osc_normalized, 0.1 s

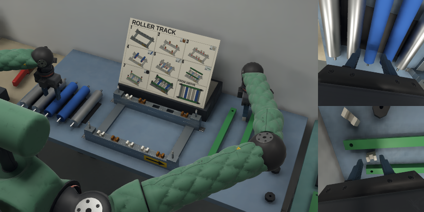R 929 -455 54, 0 0 -100, -98 -21 0, 48. L 622 345 87, 0 0 -100, 1 -100 0, 57. Base. Camera -390 -682 1322, 65 32 -69, 43 -90 -1

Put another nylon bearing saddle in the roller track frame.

[0.001, 0.000, -0.032, 0.000, 0.000, 0.000, 0.13, 0.000, 0.000, 0.000, 0.003, 0.000, 0.000, -0.03, 0.000, 0.000, 0.000]
